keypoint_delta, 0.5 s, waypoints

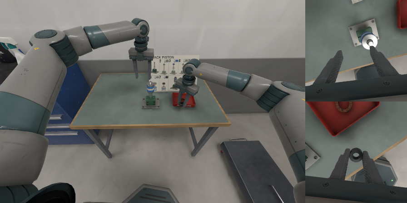R 194 525 499, -1 100 0, 69 0 -72, 33. L -60 377 593, 0 100 0, 99 0 -15, 70. Base. Head 8 45. Camera 1412, 0 71 70, 100 0 0

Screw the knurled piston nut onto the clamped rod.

R400406546502500478502500521 L360501496500500499500500499 B500500500 E500500
